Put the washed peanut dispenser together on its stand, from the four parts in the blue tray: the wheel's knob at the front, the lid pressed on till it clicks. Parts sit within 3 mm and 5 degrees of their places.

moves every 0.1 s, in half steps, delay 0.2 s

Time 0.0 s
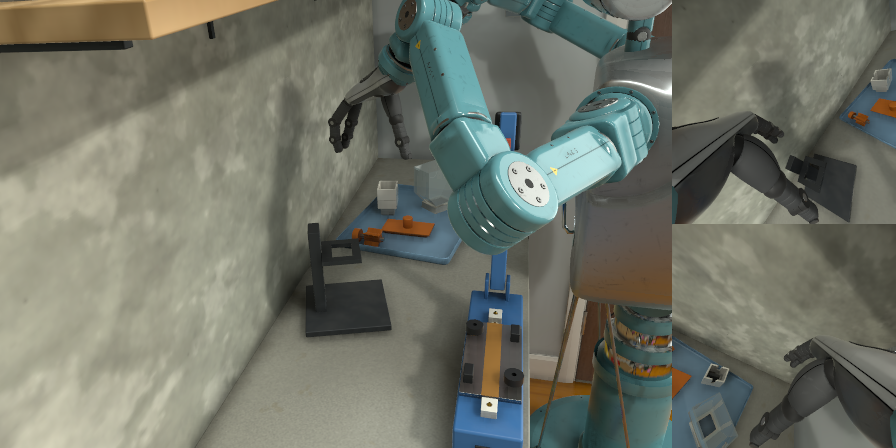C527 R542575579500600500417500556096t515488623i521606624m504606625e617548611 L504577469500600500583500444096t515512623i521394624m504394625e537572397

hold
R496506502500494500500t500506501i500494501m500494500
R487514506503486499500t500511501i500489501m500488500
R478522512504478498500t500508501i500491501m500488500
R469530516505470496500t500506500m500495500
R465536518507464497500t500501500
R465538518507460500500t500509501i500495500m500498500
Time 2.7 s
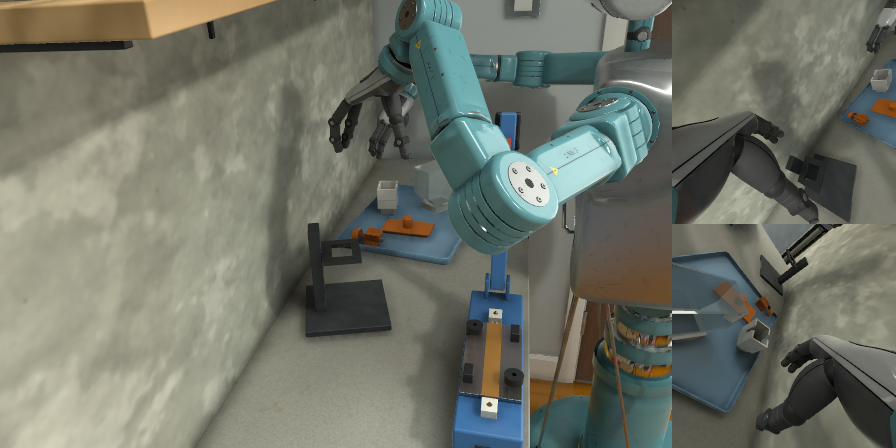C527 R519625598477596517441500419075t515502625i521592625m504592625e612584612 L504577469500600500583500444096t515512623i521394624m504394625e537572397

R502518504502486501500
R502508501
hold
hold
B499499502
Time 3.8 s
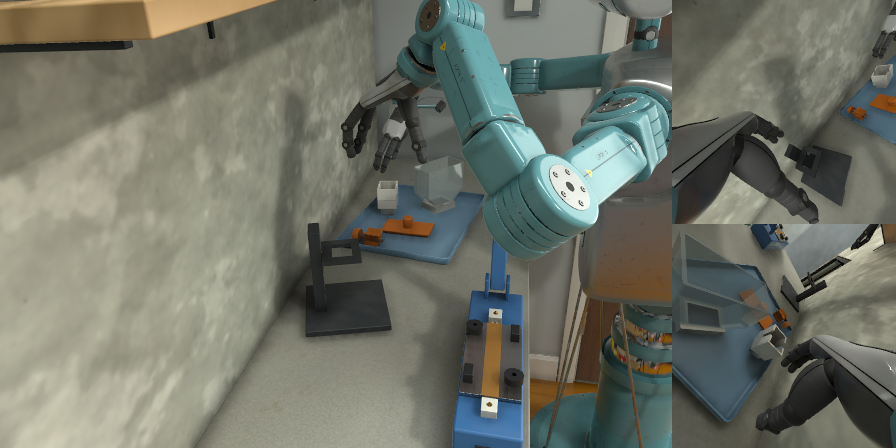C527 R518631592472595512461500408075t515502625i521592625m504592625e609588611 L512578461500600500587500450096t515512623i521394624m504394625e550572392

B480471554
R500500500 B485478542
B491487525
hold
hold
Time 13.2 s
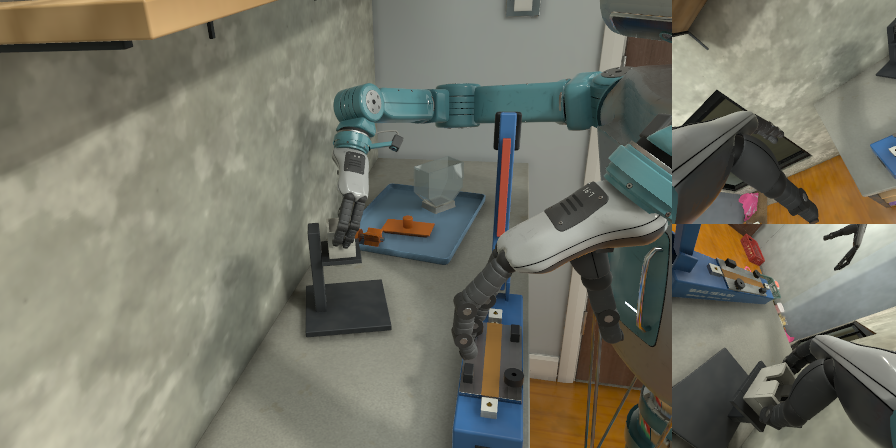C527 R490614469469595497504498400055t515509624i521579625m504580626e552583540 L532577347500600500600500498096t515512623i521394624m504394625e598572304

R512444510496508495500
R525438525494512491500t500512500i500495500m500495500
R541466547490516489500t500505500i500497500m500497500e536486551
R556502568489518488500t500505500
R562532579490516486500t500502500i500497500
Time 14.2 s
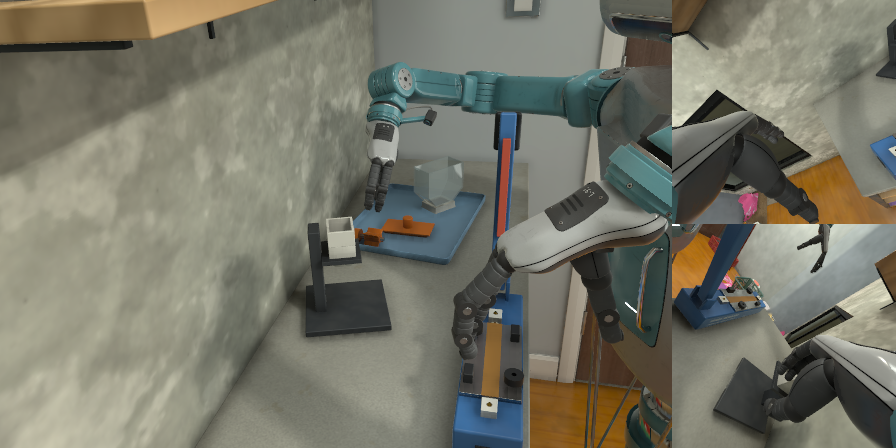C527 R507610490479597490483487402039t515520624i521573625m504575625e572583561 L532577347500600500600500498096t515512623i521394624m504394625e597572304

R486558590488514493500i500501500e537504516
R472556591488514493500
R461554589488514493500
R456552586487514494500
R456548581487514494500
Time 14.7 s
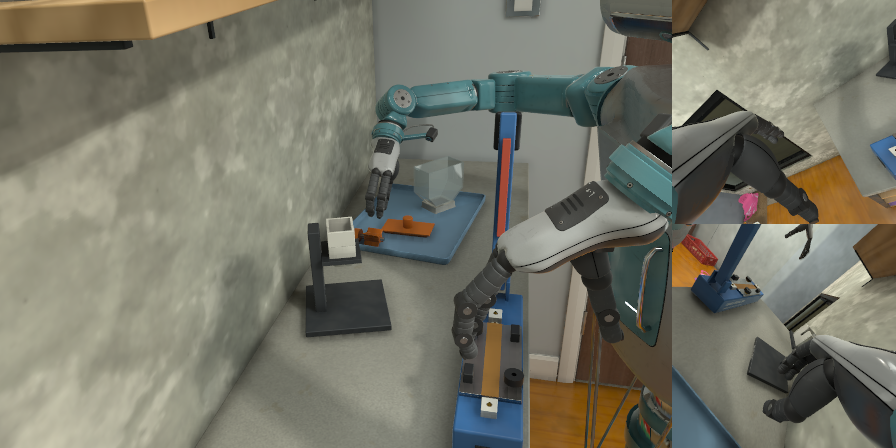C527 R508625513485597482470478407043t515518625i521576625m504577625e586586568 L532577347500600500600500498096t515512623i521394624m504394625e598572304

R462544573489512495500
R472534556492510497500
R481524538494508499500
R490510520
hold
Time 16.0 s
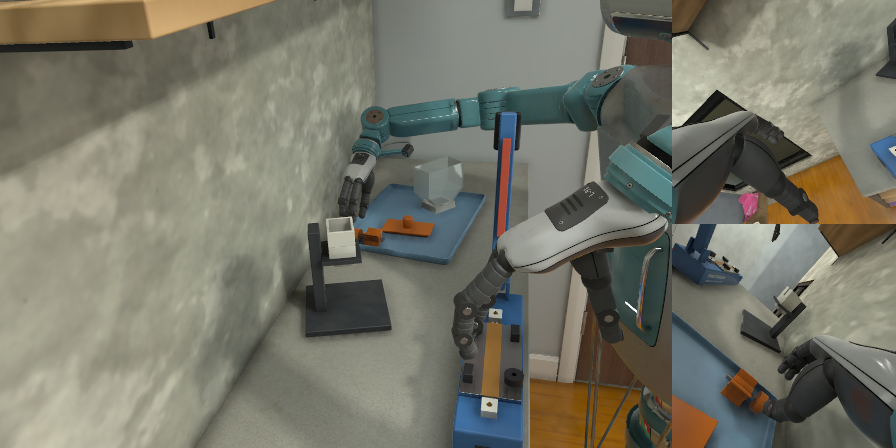C527 R496638534486595472457469415044t515518625i521576625m504576625e580593563 L532577347500600500600500498096t515512623i521394624m504394625e598572304

Rt500476499i495522499m502473458
Rt500481498m501487464
Ri498509498m501496479
hold
Rm500499497
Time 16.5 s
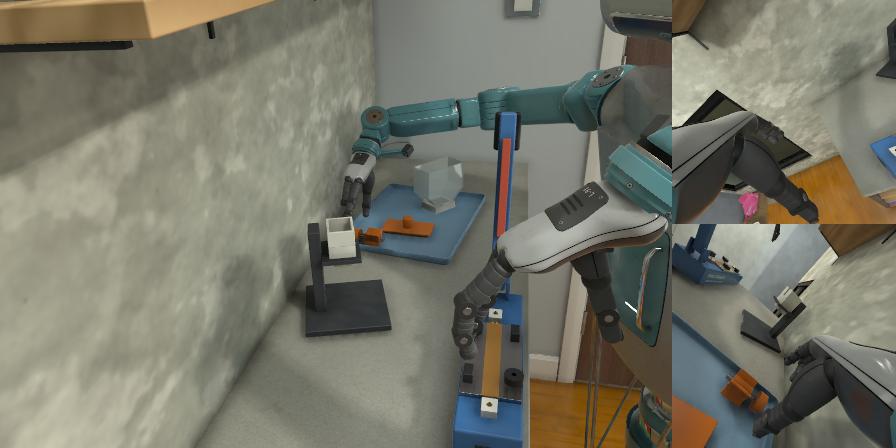C527 R496638534486595472457469415065t515492624i516601625m506544583e580593563 L532577347500600500600500498096t515512623i521394624m504394625e598572304

Rt500499500
Rm500500499
hold
hold
Rt500505502i499491502
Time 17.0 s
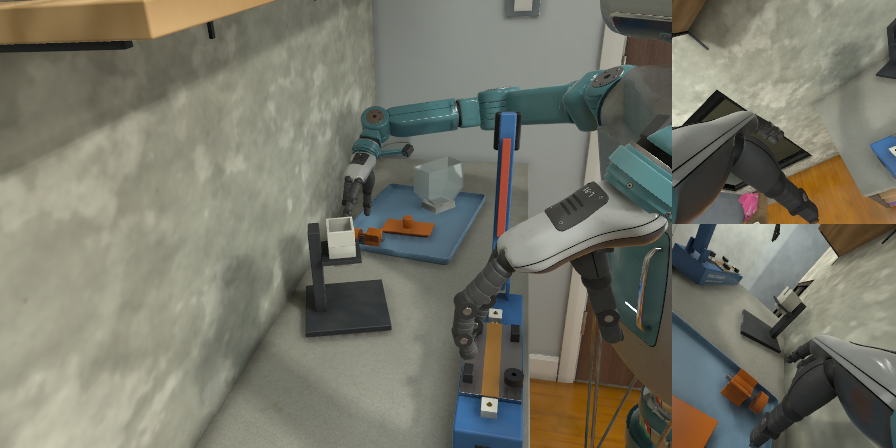C527 R496638534486595472457469415072t515488623i516606624m506543574e580593563 L532577347500600500600500498096t515512623i521394624m504394625e598572304

R499502497t500511502i499485502
R499516497t500513501i500484501
R501532498502500501500t500512500i500488500
R500540500t500509500i500490500
R501538498t500510500i500488500
R500530500t500511500i500488500
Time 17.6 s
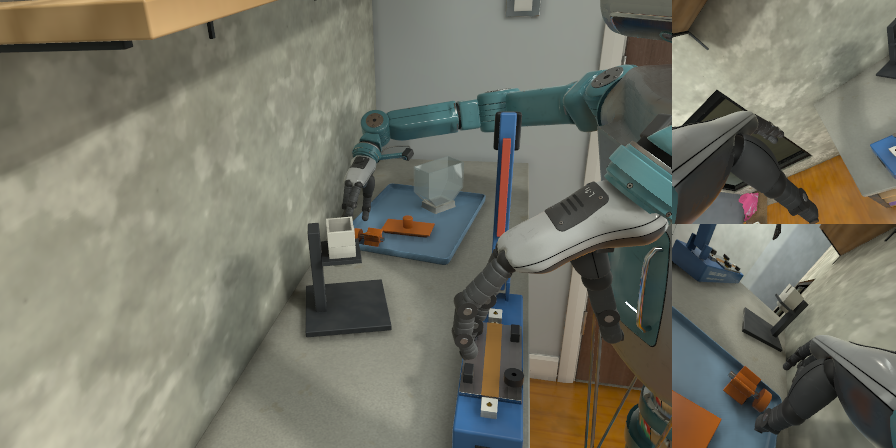C527 R496642534486595472457469415049t515501625i515588625m506544574e580594563 L532577347500600500600500498096t515512623i521394624m504394625e598572304

R500524500t500510500i500495500
R500512500t500509500i500496500
Rt500499500i500496500
Rt501505499i501489498m500500498
Rt500502500i500496500m500500501
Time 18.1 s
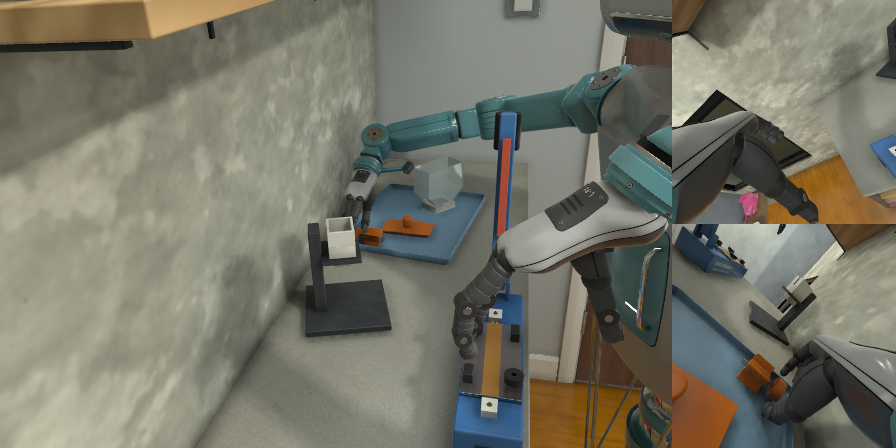C527 R496649534486595473457469415029t515516625i515576626m506544574e579598561 L532577347500600500600500498096t515512623i521394624m504394625e598572304

Rt500509500i500496500m500500501
Rt499511500i499498501
Rt500511500i500496500
Rt500505500i500495500
Rt500503499i500495499
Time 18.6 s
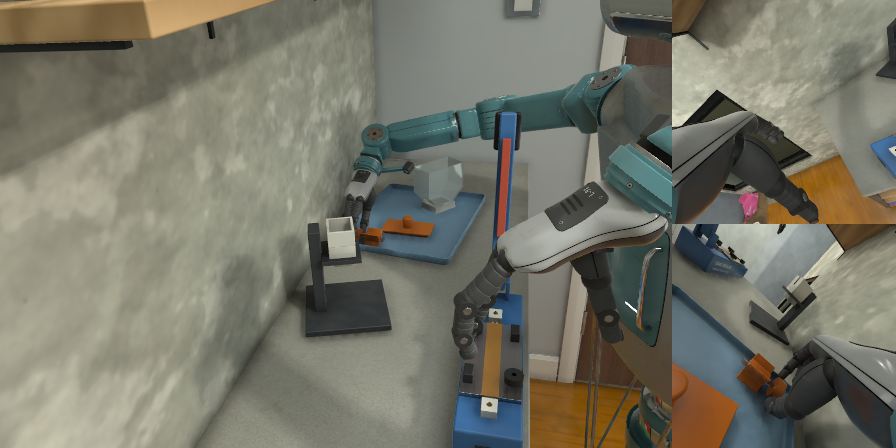C527 R496649534486595473457469415017t515523625i515568625m506543574e579597561 L532577347500600500600500498096t515512623i521394624m504394625e598572304

Rt501509497i501488497m500500498
Rt502517494i503482494m500500497
Rt502519494i503482494m500500497
Rt502520494i503481493m500500497
Rm500500497
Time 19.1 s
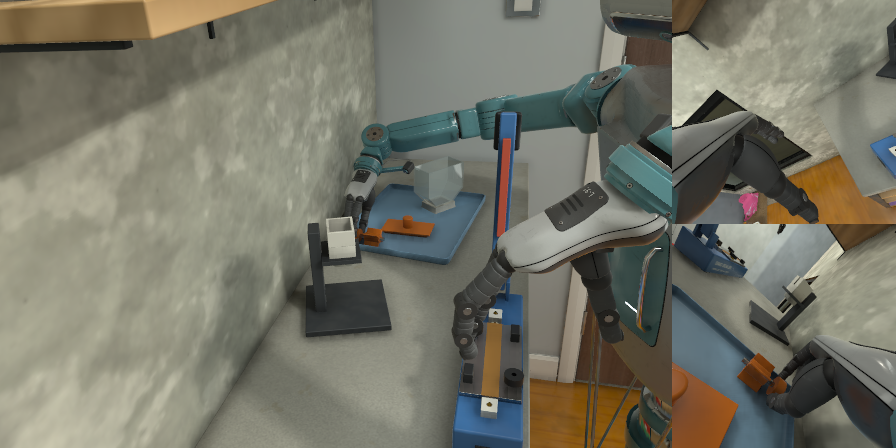C527 R496649534486595473457469415012t515527624i515566625m506544573e579597561 L532577347500600500600500498096t515512623i521394624m504394625e598572304

Ri503481494m500500497
Rm500500497
R500496500
R500478500m500500497e502482508
R500456500501504498500
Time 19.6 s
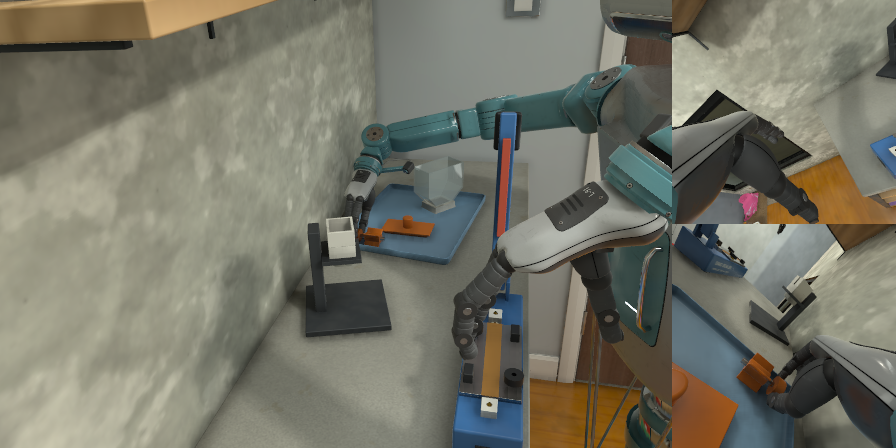C527 R496649534486595473457469415012t515528624i516565625m506544568e579597561 L532577347500600500600500498096t515512623i521394624m504394625e598572304

R500446500505516496500m500500497
R501446498508528495500
R501446498509536494500
R501446498507538493500m500501498
R499446497507538493500
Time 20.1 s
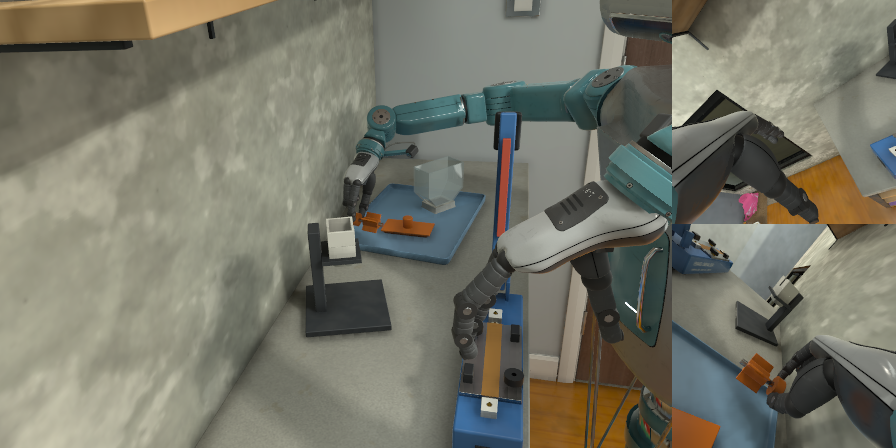C527 R496637534485597479445474421012t515528624i517565625m506544564e583591566 L532577347500600500600500498096t515512623i521394624m504394625e597572304

R500448496507538493500
R504452490507538493500
R508456484505538492500
R513462475505536489500
R517470468505536489500
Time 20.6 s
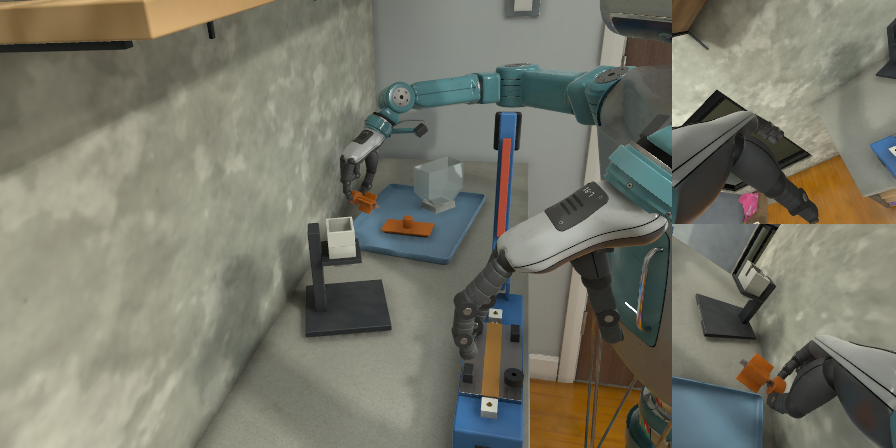C527 R497624533487599491420484443012t515528624i517565625m506545562e590582570 L532577347500600500600500498096t515512623i521394624m504394625e597572304

R521476463505538489500
R523478460503538488500
R525480457502538489500
R523480456502538489500
R523480456502538489500
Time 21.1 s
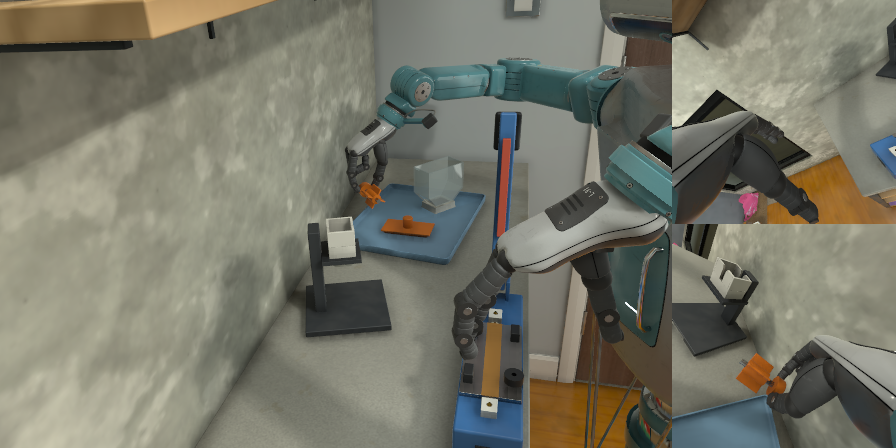C527 R502617524495600498404494472012t515528624i517565625m506545562e590579570 L532577347500600500600500498096t515512623i521394624m504394625e597572304

R523480456500538488500
R525480457500538488500e454488479
R524480458499538487500
R524480458499538487500
R522482457499538487500t503519494
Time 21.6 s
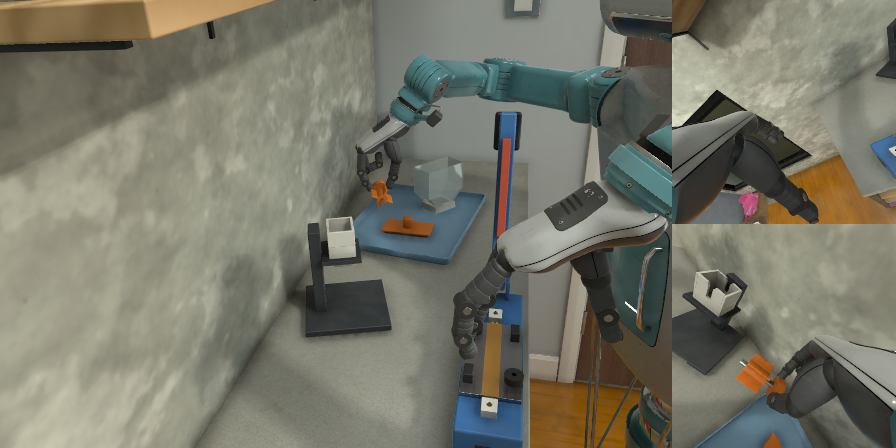C527 R509612513504600499400504506012t515528624i517565625m506545562e581578567 L532577347500600500600500498096t515512623i521394624m504394625e597572304

R515480457497538489500
R509480456496538488500
R499480457496536488500e445480456
R492482457496536488500e449466454
R483482459495538490500e456452454
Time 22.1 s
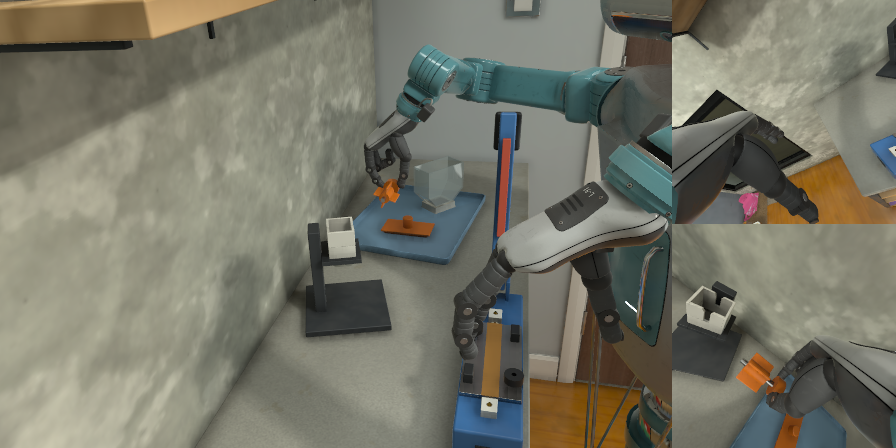C527 R514607502513599493409515540012t516528624i517566625m506545562e567576558 L532577347500600500600500498096t515512623i521394624m504394625e598572304

R479480458494538491500e460452451
R476480459494538491500e466450453
R476480459492536490500e471446451
R474480458491536492500e478448453
R476480459492538495500e482450453
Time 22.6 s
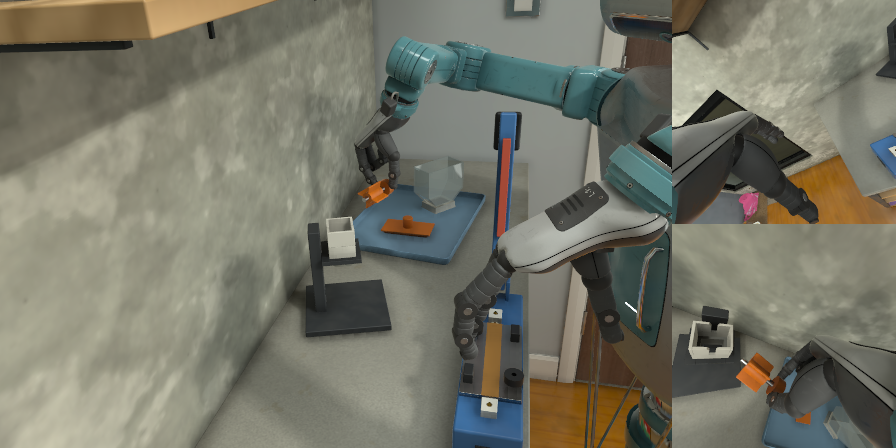C527 R509602490518597483430525566012t516528624i517566625m506545562e555564545 L532577347500600500600500498096t515512623i521394624m504394625e597572304

R476480459492538495500e482452449
R475480461490538494500e486456451
R476482459489536495500e490456451 Le498500499
R478484460489536498500e491468454
R481492467490538496500e486488458
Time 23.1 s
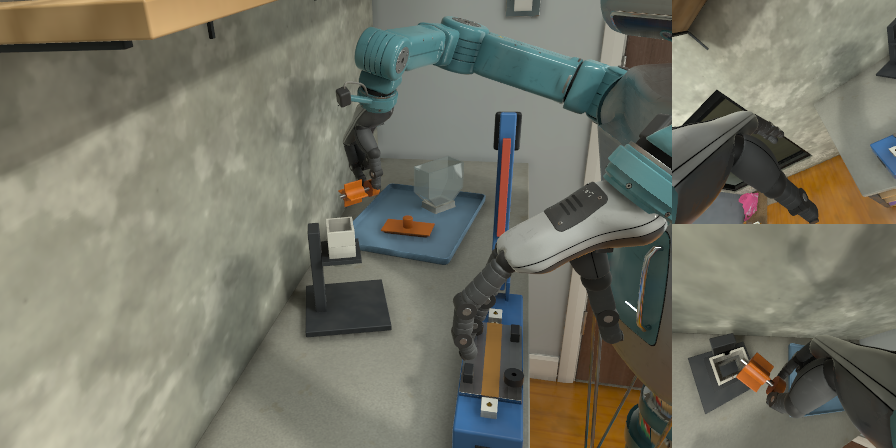C527 R502597479516593468458536583012t516528624i517566625m506545562e550552532 L532577347500600500600500498096t515512623i521394624m504394625e598571304

R484500473490538496500e487500468
R490516482492536497500
R496532491492532497500
R499536497495524497500
R500532500497516498500
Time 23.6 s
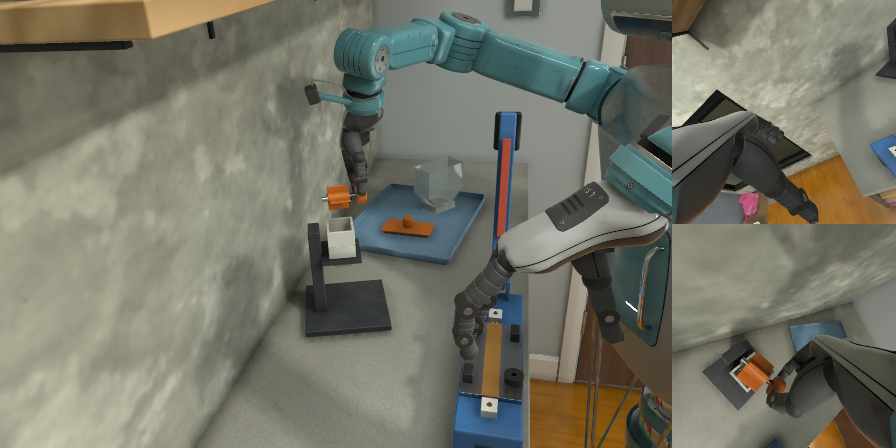C527 R498597471506590457488543589012t516528624i517566625m506545562e547548522 L532577347500600500600500498096t515512623i521394624m504394625e598571304

R501520498
hold
hold
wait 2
R502508501
R502516501500502500500
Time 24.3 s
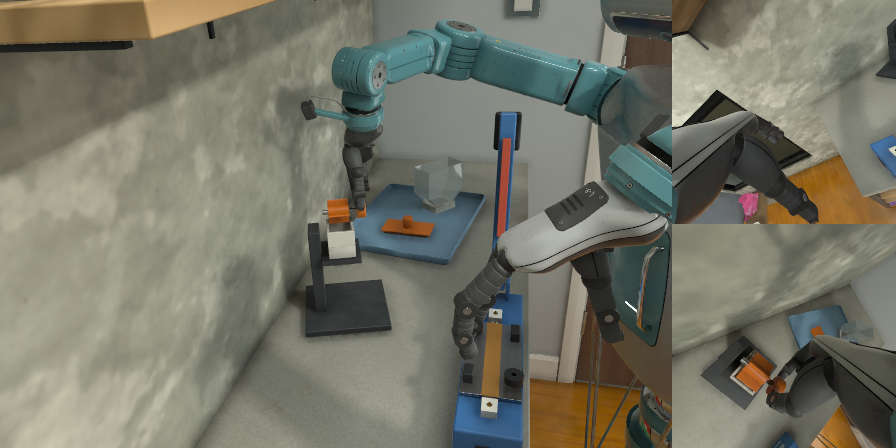C527 R498603471503589455497545589012t516528624i517566625m506545562e546552523 L532577347500600500600500498096t515512623i521394624m504394625e598571304

R502518501
R501518498
R501522498
R500526500
R499530502
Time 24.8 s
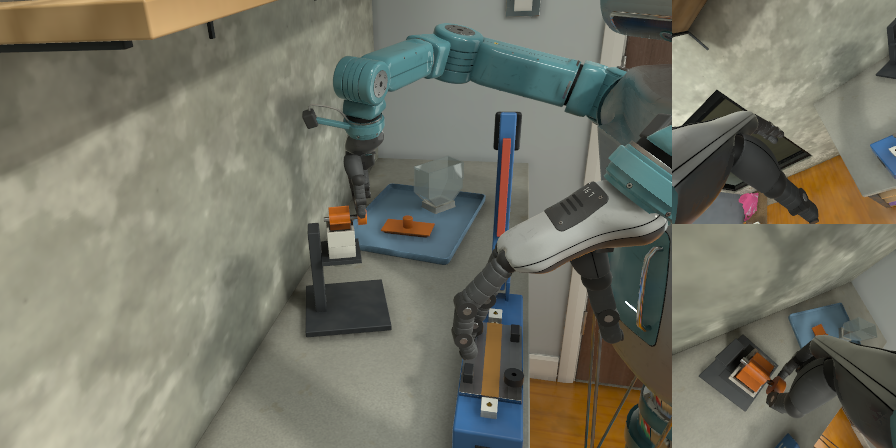C527 R498607471503589455498545589012t516528624i517566625m506545562e546554524 L532577347500600500600500498096t515512623i521394624m504394625e598571304

R500532500
R500528500
R500520500
R500512500
hold
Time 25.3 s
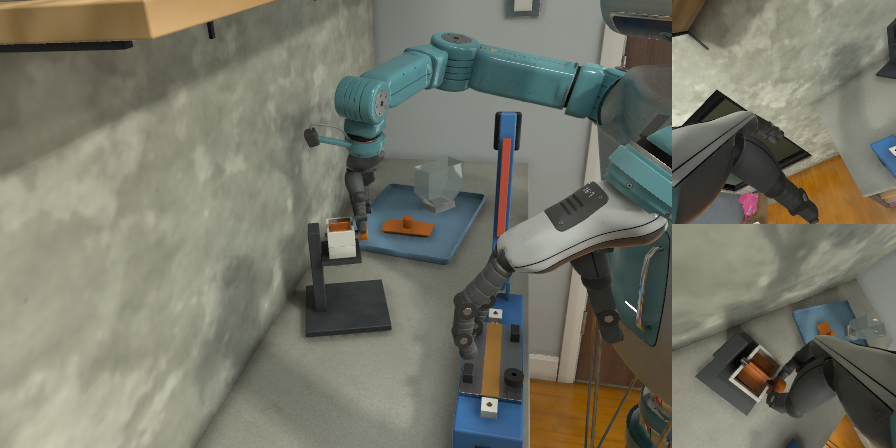C527 R498613471503589455498545589012t516528624i517566625m506545562e545557524 L532577347500600500600500498096t515512623i521394624m504394625e598571304

hold
Rt503519495
hold
Rt501510498i500490497
R500498500t499500500i500500501
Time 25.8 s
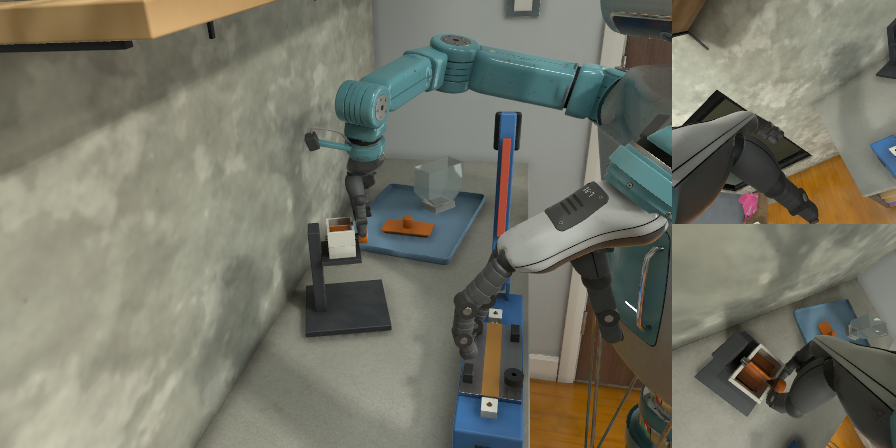C527 R498615471503589455498545589012t516528624i517566625m506545562e545558524 L532577347500600500600500498096t515512623i521394624m504394625e598571304

Rt499499500i500501500
R500496500t500499500i501501500
Rt500498499i500501499
Rt500498500i500502500
R500488500t500491500i500509500m500499504
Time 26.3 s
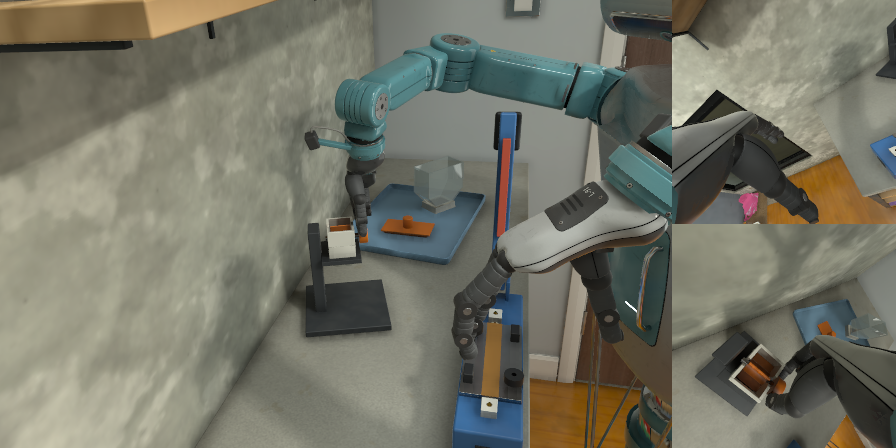C527 R498614471503589455498545589015t516526625i516568626m506545562e545558524 L532577347500600500600500498096t515512623i521394624m504394625e598571304

R502470501t500490500i500510500m500499506e506476499
R508460514503498502500t499496500i499504500m500501507e511472509
R520464536506496506500t499494500i499505500m500500506e519478533
R532480562508492510500t499490500i499509500m500500506e533484563
R541498582509490513500t500485500i500515500m500499504
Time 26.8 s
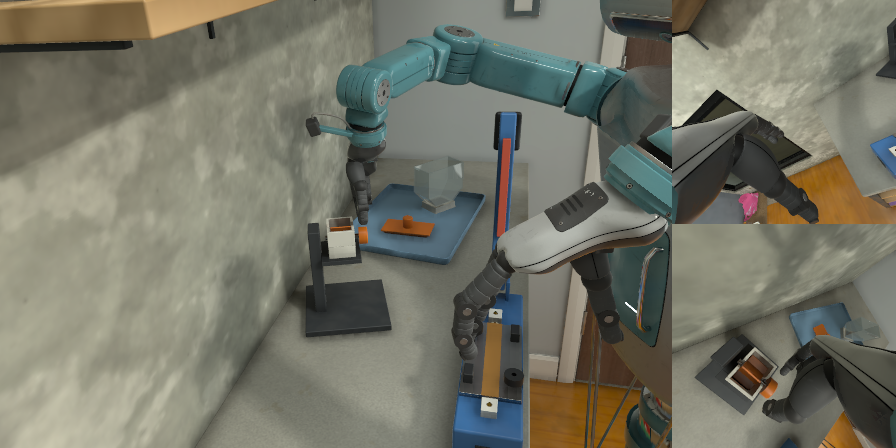C527 R499609473502590456497544590028t515517624i516576626m506544569e546554525 L532577347500600500600500498096t515512623i521394624m504394625e597572304

R546510592510490514500t500485500i500514500
R550514597512490515500m500500501
R550514597511488516500
R550514597511488516500
R550514597509488515500e588522579
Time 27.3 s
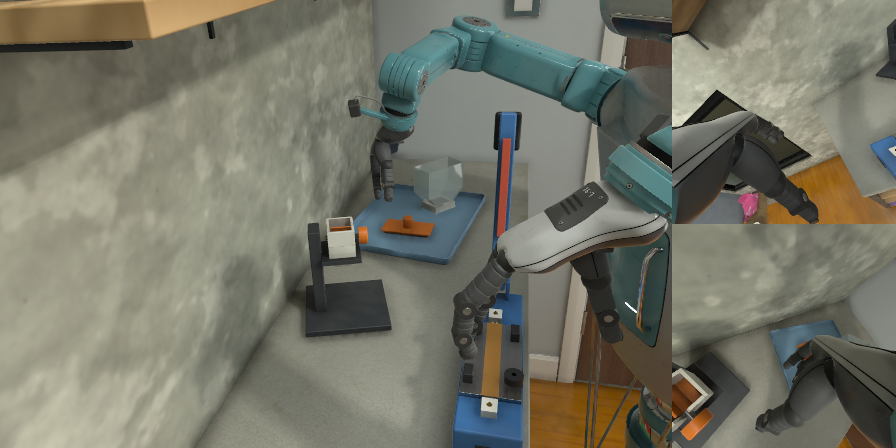C527 R509609493494593463485536592052t515501625i515593626m506543574e558553545 L532577347500600500600500498096t515512623i521394624m504394625e597572304

R551514596509490515500e597528575
R551514596509490515500e607536570
R550514597510490518500
R548514596508488517500
R550516597508488517500
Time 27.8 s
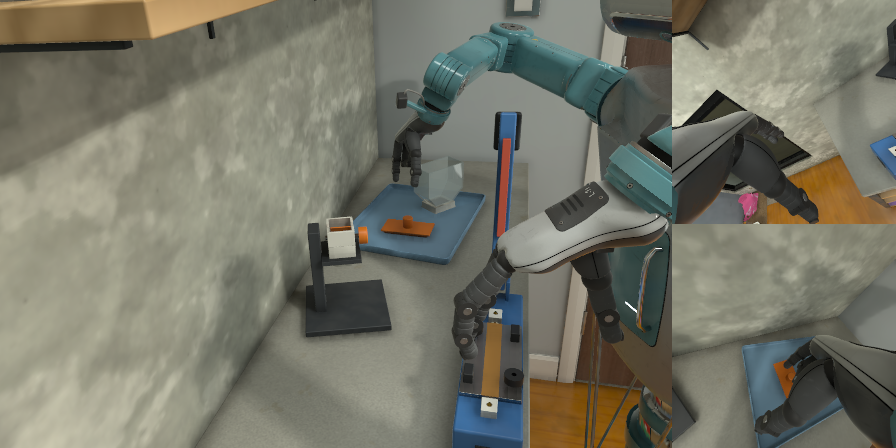C527 R523613521482594470469523592055t515499624i515594626m506544574e583561566 L532577347500600500600500498096t515512623i521394624m504394625e598572304

R550516597508490517500
R552514598507490519500
R552514598505490518500e651576481
R551514600504490519500
R547516595504490519500
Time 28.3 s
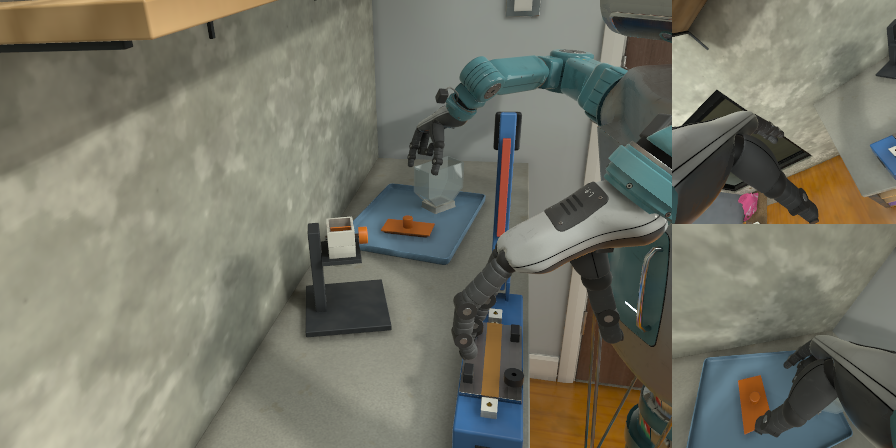C527 R536616547470592474457511590055t515499624i515594626m506544574e620578574 L532577347500600500600500498096t515512623i521394624m504394625e598572304

R547514591505490518500
R540512575503492514500e578532454
R529508556503494511500e552522466
R517506534502496508500e527512479
Re511508490
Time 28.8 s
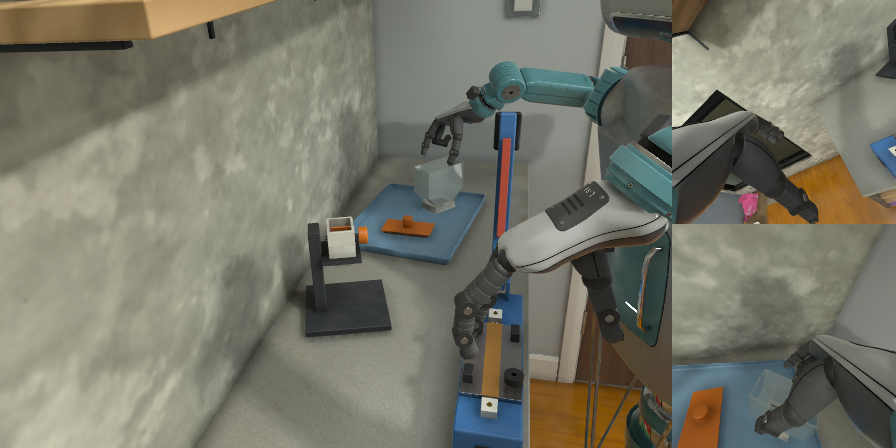C527 R547619569459587474448501586055t515499624i515594626m506544574e650591563 L532577347500600500600500498096t515512623i521394624m504394625e598572304

R502500504500500500500
R500500500
hold
hold
Rt500499500i501502500m500500504
Rt500496500i502506500m499505523
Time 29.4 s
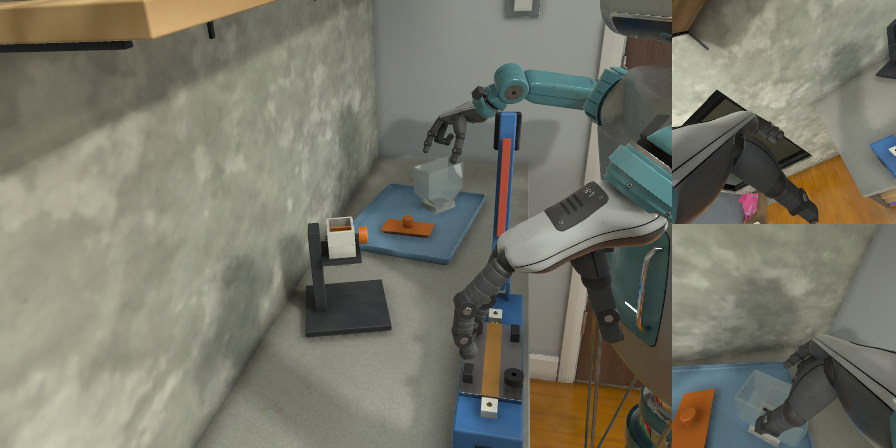C527 R548620573457586474447500585055t515499624i515594626m506544574e654593560 L532577347500600500600500498096t515512623i521394624m504394625e598572304

Rt500492499i504510499m498528544
Rt501491499i505509498m498552544
Rt501493499m498552527
Rm501533509
Rm500518500
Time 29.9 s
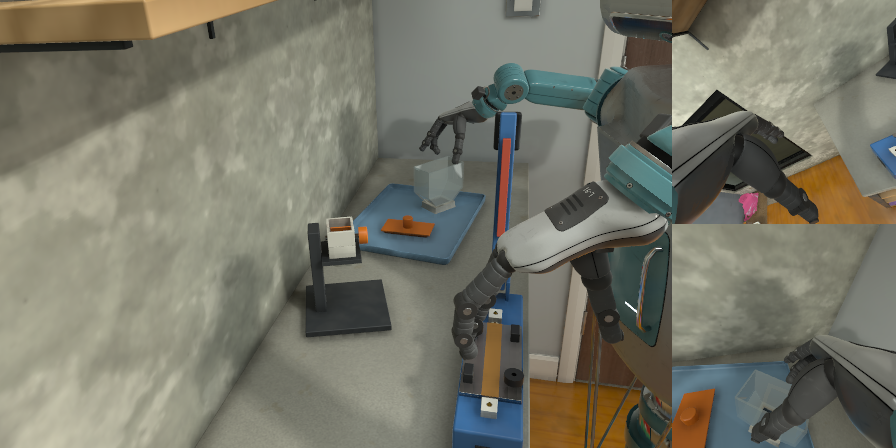C527 R548620573457586474447500585079t515491624i519604625m504567618e654593560 L532577347500600500600500498096t515512623i521394624m504394625e598572304

hold
Rt500502501i501500500m500498499
Rt500508501i500495500m500493500
R500502500i500496500m500499500
R500514500t500507502i500499500m500499500
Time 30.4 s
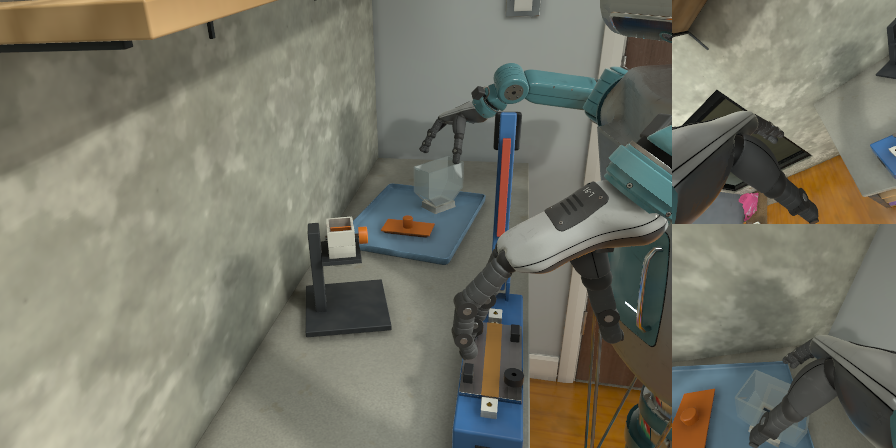C527 R548620573457586474447500585096t516489623i521600626m504602625e654593560 L532577347500600500600500498096t515512623i521394624m504394625e598572304

R500530500498500499500t500501501i500508498m500497500
R500538500t499504500i500503498m500490500
R500536500t499507499i500498498m500488500
R500528500i500493499m500495500
R500520500
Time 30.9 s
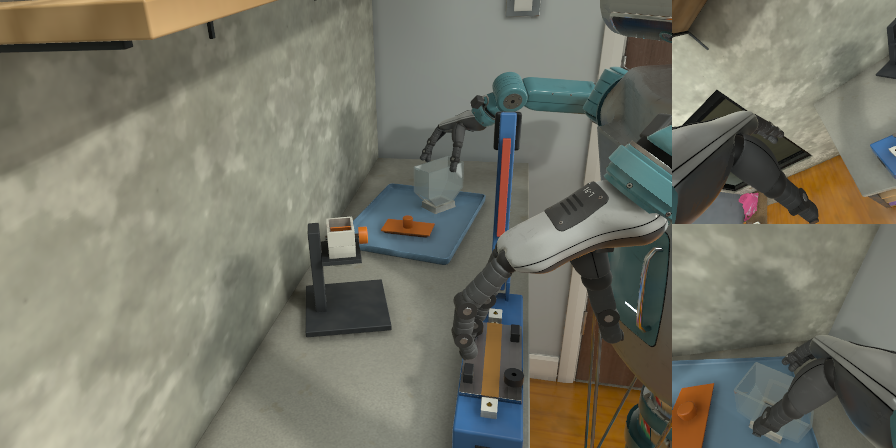C527 R548626572458587473447501585082t515498625i521597627m504594625e654594560 L532577347500600500600500498096t515512623i521394624m504394625e598572304

R500512500t500504500i500498500m500496500
Rt500501500m500497500
Rt500502500i500499500m500499500
Rt501509500i500494500m500499500
Rt500503500i500497500m500495500
Rt500503500i500497500m500495500
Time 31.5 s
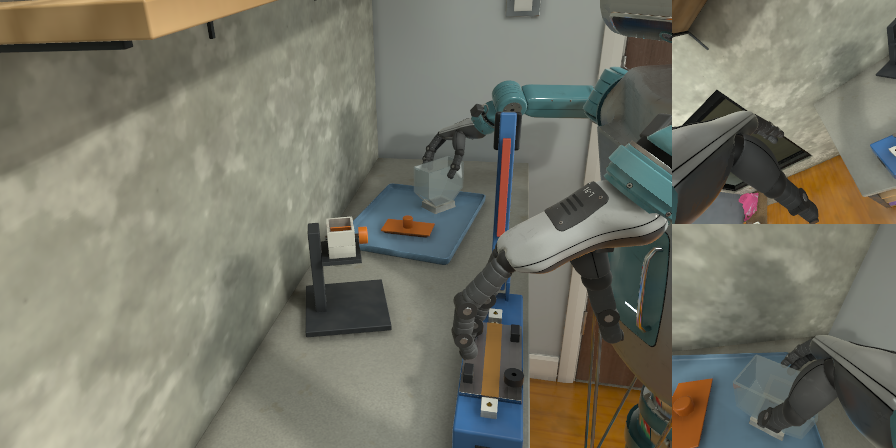C527 R548630572458586473447501585069t515505625i521590626m504588625e655594560 L532577347500600500600500498096t515512623i521394624m504394625e598572304

Rt500503500i500496500m500495500
Rm500495500
Ri500496500m500495500
Rt500498500i500496500m500501500
Ri500496500m500501500
